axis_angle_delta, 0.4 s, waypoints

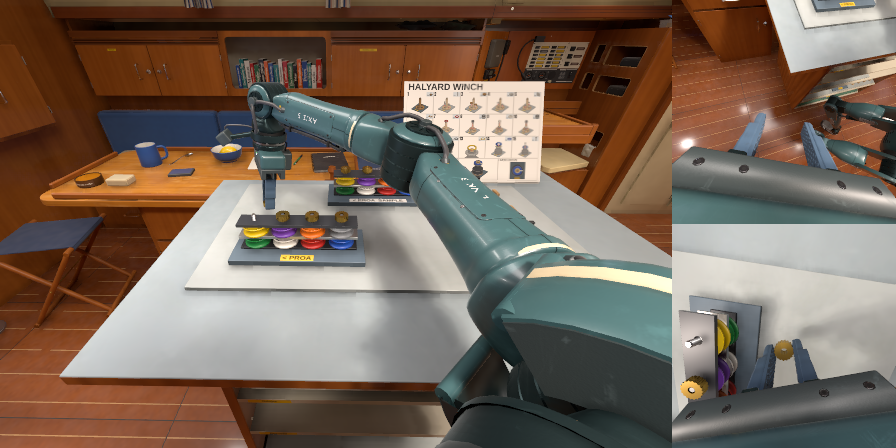R 617 -296 68, 5 12 -99, 94 -34 1, 25. L 419 280 172, 22 -55 -81, -93 -37 0, 50. Base. Head -40 33. Camera 97 -57 369, 64 -54 -55, -64 -77 0

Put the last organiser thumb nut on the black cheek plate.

right position: -5.4 5.1 5.4; rotation: 0.04 0.05 1.00 8.6; gripper: 0.0
left position: 0.0 0.0 0.0; rotation: 0.69 0.71 -0.11 0.1
base: 0.0 0.0 0.0
